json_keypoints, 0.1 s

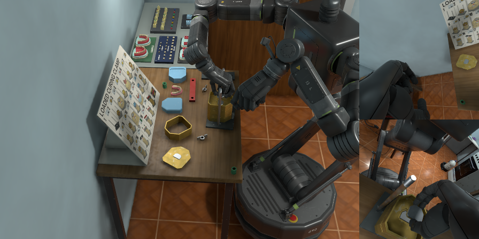R 357 -108 131, 1 1 -100, -85 53 0, 26, tips 15 25 124, 24 66 126, 6 67 125, -10 42 56, -22 42 51. L 431 215 354, 1 0 -100, -100 0 -1, 19, tips 17 -23 107, 17 -71 108, 6 -43 74, -10 -40 66, -22 -39 59. Base. Camera 947 1007 1219, -24 -67 -70, -93 37 -3
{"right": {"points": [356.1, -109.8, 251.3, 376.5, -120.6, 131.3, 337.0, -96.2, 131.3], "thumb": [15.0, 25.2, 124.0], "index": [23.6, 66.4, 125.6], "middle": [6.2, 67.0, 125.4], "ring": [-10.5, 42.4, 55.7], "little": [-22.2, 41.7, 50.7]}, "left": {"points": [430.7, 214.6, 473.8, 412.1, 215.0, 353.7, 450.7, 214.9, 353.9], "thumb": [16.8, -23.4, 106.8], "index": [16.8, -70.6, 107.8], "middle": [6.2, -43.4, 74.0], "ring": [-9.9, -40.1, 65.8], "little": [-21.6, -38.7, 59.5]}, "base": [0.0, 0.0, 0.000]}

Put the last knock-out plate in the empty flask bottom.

{"right": {"points": [355.9, -109.3, 227.4, 370.5, -116.1, 107.5, 343.3, -99.2, 107.5], "thumb": [15.9, 36.3, 121.4], "index": [22.9, 60.8, 124.0], "middle": [6.1, 61.9, 123.8], "ring": [-10.7, 42.6, 55.6], "little": [-21.8, 41.6, 50.6]}, "left": {"points": [430.7, 214.6, 474.0, 412.2, 215.0, 353.9, 450.7, 214.8, 354.1], "thumb": [16.8, -22.7, 107.6], "index": [16.7, -70.2, 107.9], "middle": [6.2, -43.5, 74.1], "ring": [-9.9, -40.1, 65.7], "little": [-21.4, -38.7, 59.5]}}
